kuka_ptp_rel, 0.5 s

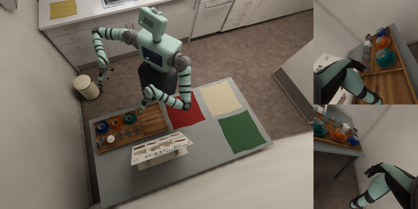R joints 31 82 -37 132 73 -80 86, 401 -293 1005, -5 0 -100, 100 0 -5, 72, tips 13 -3 105, 18 81 105, 3 82 106. L joints 39 41 -42 131 70 -126 109, 409 135 991, 0 0 -100, -100 1 0, 80, tips 13 6 104, 18 -85 105, 3 -86 105. Torso joints 320. Base. Camera 689 476 2066, -32 -24 -92, -56 83 -2

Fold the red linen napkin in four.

R: PTP_REL {A1 0.13, A2 -0.21, A3 -0.10, A4 -0.20, A5 0.03, A6 -0.11, A7 -0.08}
R: GRIP(72.1)
L: PTP_REL {A1 -0.01, A2 0.00, A3 0.03, A4 -0.20, A5 -0.12, A6 0.25, A7 -0.25}
L: GRIP(79.8)
SET_base({forward -21.7, left 0.7, turn_left 7.48})
